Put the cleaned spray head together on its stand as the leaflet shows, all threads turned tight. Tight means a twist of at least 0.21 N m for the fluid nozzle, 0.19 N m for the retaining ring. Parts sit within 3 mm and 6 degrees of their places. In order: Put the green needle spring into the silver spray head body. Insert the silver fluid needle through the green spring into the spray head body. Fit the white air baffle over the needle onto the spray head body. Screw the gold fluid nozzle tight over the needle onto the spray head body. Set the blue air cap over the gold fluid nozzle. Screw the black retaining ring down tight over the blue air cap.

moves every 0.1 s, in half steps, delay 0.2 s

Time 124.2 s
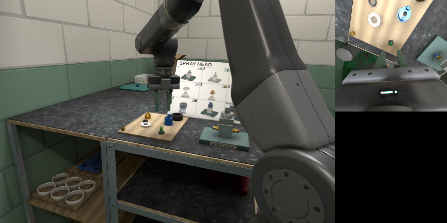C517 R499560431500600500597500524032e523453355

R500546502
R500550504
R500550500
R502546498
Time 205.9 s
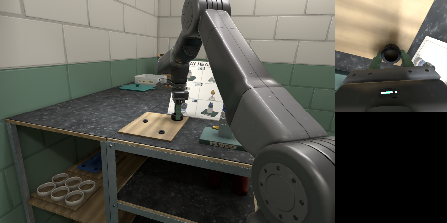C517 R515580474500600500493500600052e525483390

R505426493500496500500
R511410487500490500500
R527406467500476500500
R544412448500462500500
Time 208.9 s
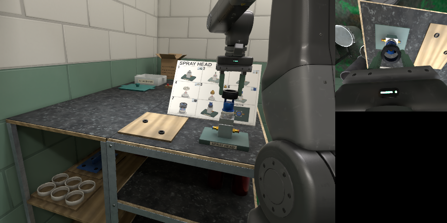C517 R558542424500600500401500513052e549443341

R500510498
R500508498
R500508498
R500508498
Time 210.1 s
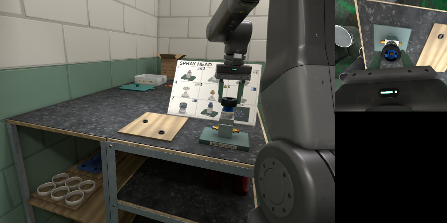C517 R558549424500600500401500513052e548444344

R500508496
R500508496
R500510498
R500510500
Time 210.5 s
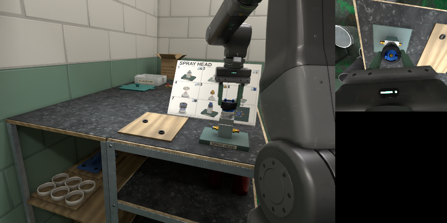C517 R558551424500600500401500513052e548444345

R500508498
R500508498
R500510498
R500510498
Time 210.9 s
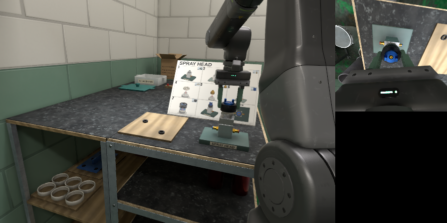C517 R558553424500600500401500513052e548445346

R500510498
R500508498
R500506498
hold
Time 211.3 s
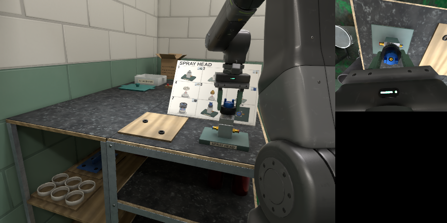C517 R558555424500600500401500513052e548445348

R500498498
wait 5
R500498498500550500500
R502498498500600500500
R502498498500620500500
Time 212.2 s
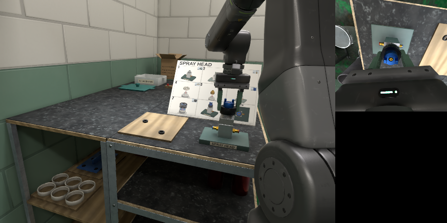C517 R558555424500600500403500526052e548445347

R502498498500622500500
R502498498500622500500
R502498498500622500500
R502498498500622500500
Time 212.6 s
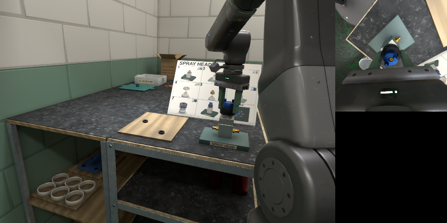C517 R558556424500600500460500592052e548445348

R502498498500622500500
R502498498500620500500
R502498498500620500500
R502498498500622500500
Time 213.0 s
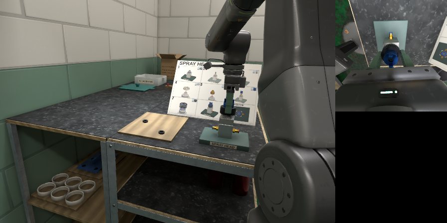C517 R558556424500600500547500589052e548446348

R502498498500622500500
R502498498500622500500
R502498498500622500500
R502498498500622500500
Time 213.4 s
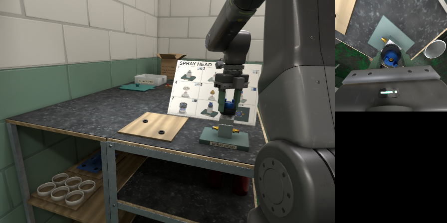C517 R558556424500600500598500519052e548446348

R502498498500622500500
R502498498500622500500
R502498496500622500500
R502498496500622500500
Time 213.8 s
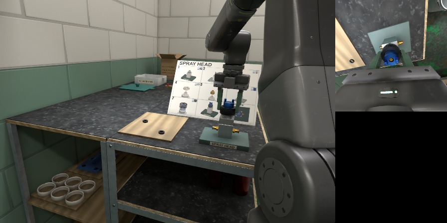C517 R558556424500600500568500426052e548446348

R502498498500622500500
R500498498500622500500
R500498498500622500500
R500498498500620500500
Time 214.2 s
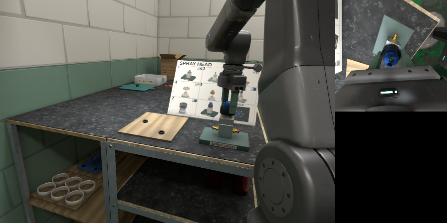C517 R558556424500600500495500400052e548446348

R500498498500620500500
R500498498500622500500
R500498498500614500500
R500498498500572500500
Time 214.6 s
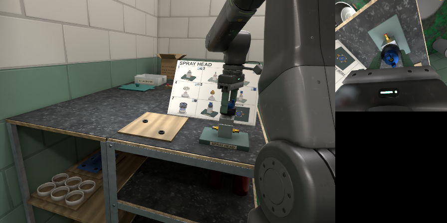C517 R558556424500600500419500441052e548446348

hold
R500498498500504500500
hold
hold
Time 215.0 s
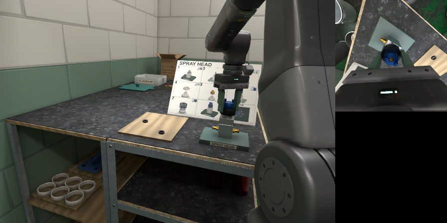C517 R558556424500600500405500470052e548446348

R500498498500500500513
hold
hold
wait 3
R502500498500492500500
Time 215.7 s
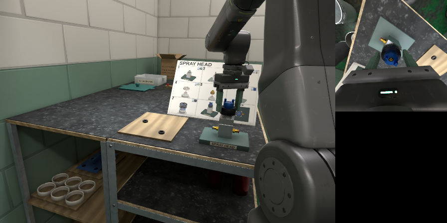C517 R558556424500600500405500470065e548446348

R502500498500452500500
R500498498500408500500
R500498498500384500500
R500498498500380500500
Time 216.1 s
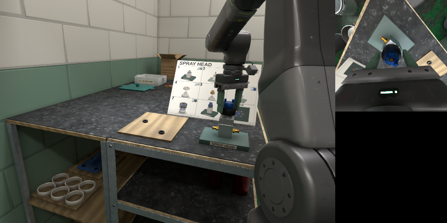C517 R558556424500600500421500439065e548446348

R500500498500380500500
R500498498500380500500
R500498496500380500500
R500498496500380500500
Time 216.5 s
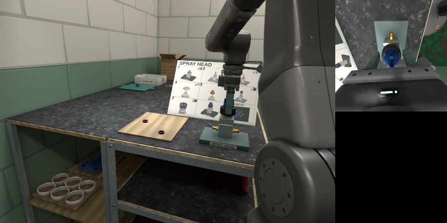C517 R558556424500600500497500400065e548446348

R500500498500380500500
R500500498500382500500
R500498498500382500500
R500498498500380500500
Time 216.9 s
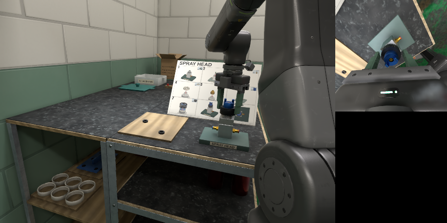C517 R558556424500600500576500435065e548446348

R500498498500380500500
R500500498500380500500
R500498498500380500500
R500498498500380500500
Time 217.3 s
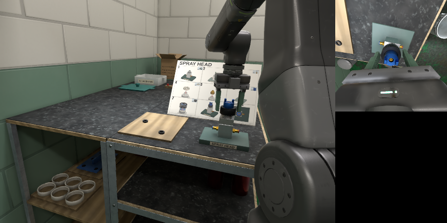C517 R558556424500600500598500517065e548446348

R500498498500380500500
R502500498502380500500
R502500498502382500500
R500498496500382500500
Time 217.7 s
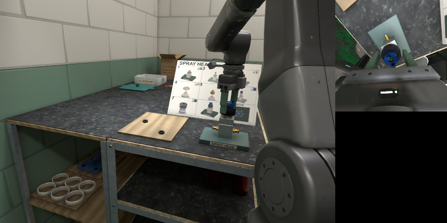C517 R558556424500600500548500587065e548446348

R500498496500380500500
R500498498500380500500
R500498498502380500500
R500498498502380500500
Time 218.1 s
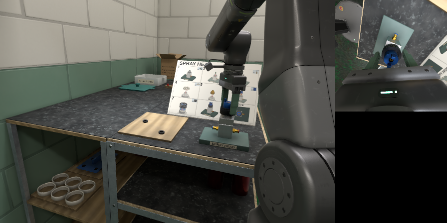C517 R558556424500600500463500593065e548446348

R500498498500380500500
R500500498500388498479
R500500498500430500500
R500498498500474500500
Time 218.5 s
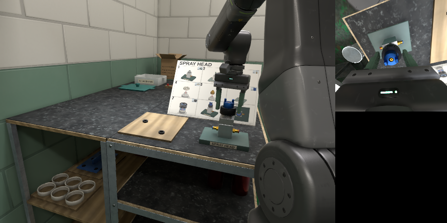C517 R558556424500600500405500532065e548446348

hold
hold
hold
R502498498500508500500
R502498498500550500490
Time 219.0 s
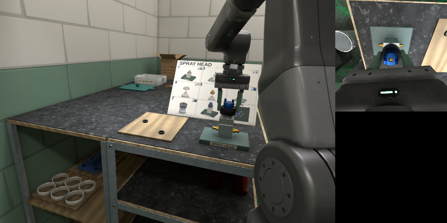C517 R558556424500600500402500521052e548446348

R502498498500594500500
R502498498500616500500
R502498498500620500500
R502498498500620500500
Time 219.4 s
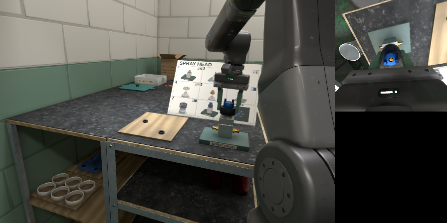C517 R558556424500600500422500562052e548446348

R502498498500620500500
R502498496500620500500
R502498496500622500500
R502498496500622500500
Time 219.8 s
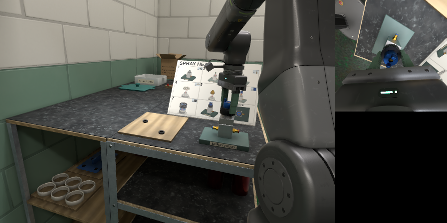C517 R557556424500600500498500600052e548446348

R502498496500620500500
R502498496500620500500
R502498496500620500500
R502498496500620500500
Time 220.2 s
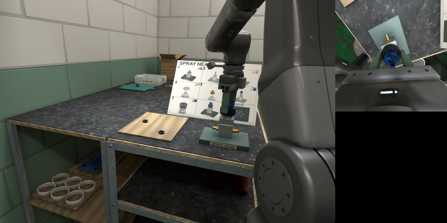C517 R558556424500600500583500555052e548445348

R500498496500620500500
R500498496500620500500
R500498496500622500500
R500498496500622500500
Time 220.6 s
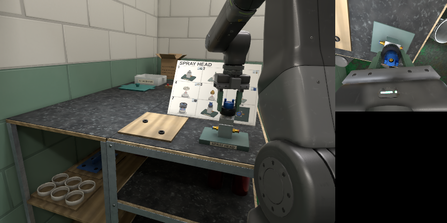C517 R558556424500600500598500482052e548445348

R500498498500620500500
R500498498500620502500
R500498498500620502500
R500498498500620500500
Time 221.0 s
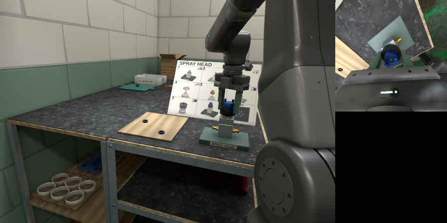C517 R558556424500600500547500412052e548446348

R500498498500620500500
R500498498500620500500
R500498498500620500500
R502498498500620500500
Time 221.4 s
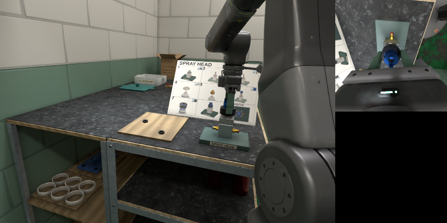C517 R558556424500600500461500408052e548446348

R502498498500612500500
R502498498500570500500
R500498498500526500500
hold
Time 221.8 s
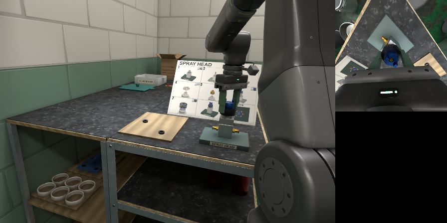C517 R558556424500600500405500468052e548446348

hold
R502498498500500500513
hold
hold
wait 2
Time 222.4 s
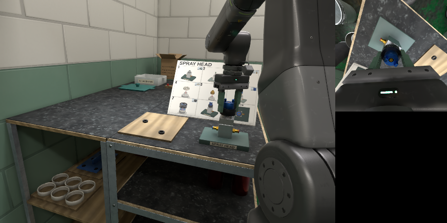C517 R558556424500600500405500470052e548446348

hold
R500500498502492500500
R500500498502450500500
R500498498500406500500
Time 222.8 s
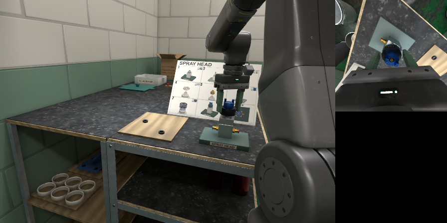C517 R558556424500600500405500469065e548446348

R500498498500384500500
R500500498500380500500
R500498496500380500500
R500498496500382500500
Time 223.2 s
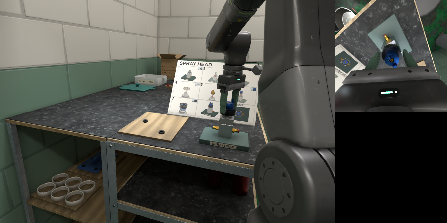C517 R558556424500600500445500416065e548446348

R500498498500382500500
R500500498500380500500
R500500498500380500500
R500498498500380500500
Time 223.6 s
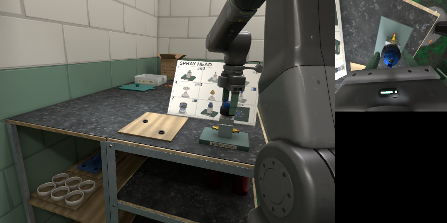C517 R558556424500600500540500408065e548446348

R500498498500380500500
R500498498500380500500
R500498498502380500500
R500498498502380500500
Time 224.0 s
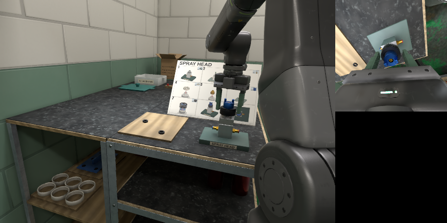C517 R558556424500600500593500463065e548446348

R500498498500380500500
R500500498500380498500
R500500498500382500500
R500498496500382500500
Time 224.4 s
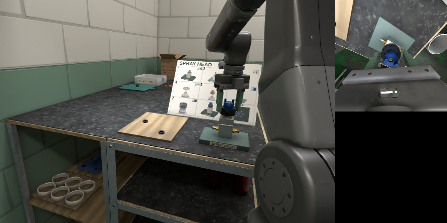C517 R558556424500600500581500558065e548446348

R500498498500380500500
R500498498502380500500
R500500498502380500500
R500498498500380500500
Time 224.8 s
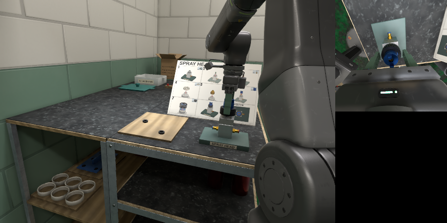C517 R558556424500600500518500598065e548446348

R500498498500380500500
R500498498500380500500
R502498498502380500500
R500500498502390500479
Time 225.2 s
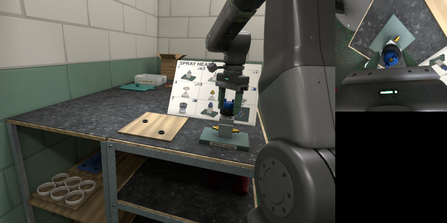C517 R558556424500600500435500576065e548446348

R500500498500430500500
hold
R500498498500496500500
hold
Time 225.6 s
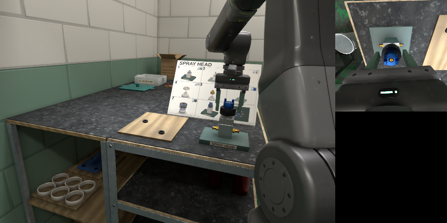C517 R558556424500600500402500521054e548446348

hold
R502498498500508500500
R502498498500550500500
R502498496500594500500
R502498496500616500500
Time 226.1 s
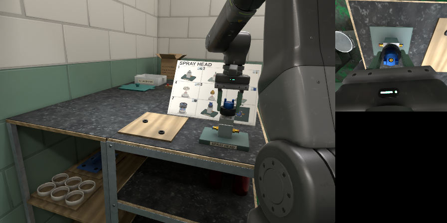C517 R558556424500600500406500535053e548446348

R502498496500620500500
R502498496500620500500
R502498496500620500500
R500498496500620500500
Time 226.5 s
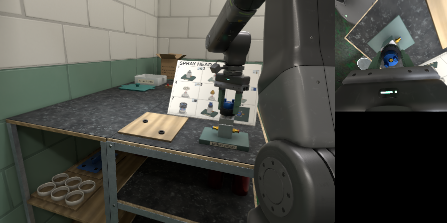C517 R558556424500600500456500590053e548446348

R500498496500620500500
R500498496500620500500
R500498498500620500500
R500498498500620500500
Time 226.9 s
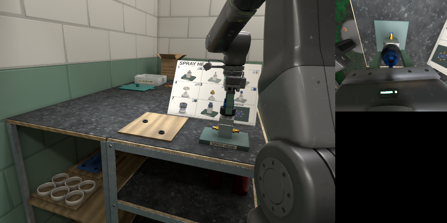C517 R558556424500600500542500591053e548446348

R500498498500620500500
R500498498500618500500
R500498498500618500500
R500498498500620502500
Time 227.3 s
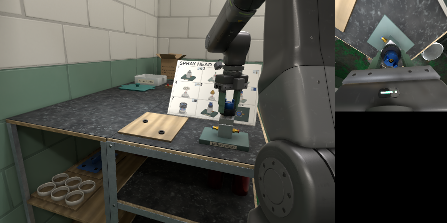C517 R558556424500600500597500525053e548446348

R500498498500620502500
R500498498500620500500
R502498498500620500500
R502498498500620502500
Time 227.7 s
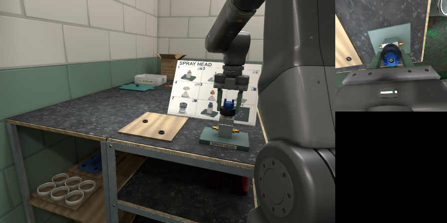C517 R558556424500600500581500441053e548446348

R502498498500620500500
R502498498500620500500
R502498498502620500500
R502498498500620500500
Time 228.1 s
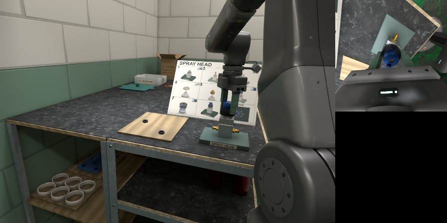C517 R558557424500600500505500400053e548446348

R502498498500620500500
R502498498500620500500
R502498498500612500500
R502498498500570500500
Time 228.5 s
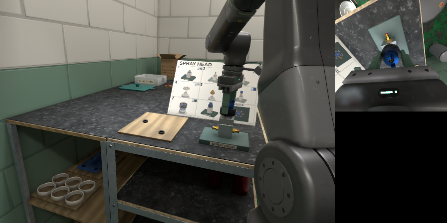C517 R558557424500600500419500442053e548446348

R502498498500526500500
hold
hold
R502498498500498500512
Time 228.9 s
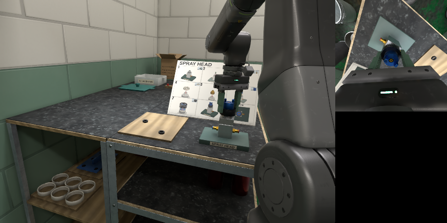C517 R558557424500600500405500470053e548446348

hold
hold
hold
R500498496500492500500
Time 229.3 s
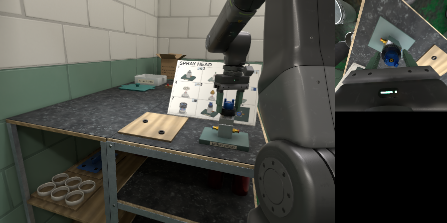C517 R558556424500600500405500470065e548446348

R500498498500452500500
R500498498500406500500
R500500498502384500500
R500500498502380500500
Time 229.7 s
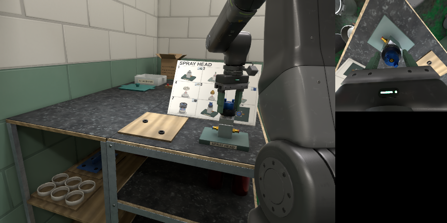C517 R558556424500600500421500439065e548446348

R500498498500380500500
R500498498500380500500
R500498498500380500500
R500498496500380500500
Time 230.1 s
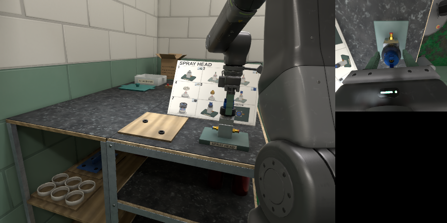C517 R558556424500600500498500400065e548446348

R500500498500382500500
R500500498500382500500
R500498498502380500500
R500498498502380500500
